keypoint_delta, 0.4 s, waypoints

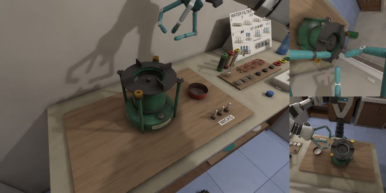R 69 202 491, -56 64 -52, -67 -72 -16, 40, tips 0 -26 168, 23 13 167, -23 13 167. Camera 1322, -3 69 72, 100 5 0

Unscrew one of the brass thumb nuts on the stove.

R433490483575542545545573528t500500500i500500500m500500500
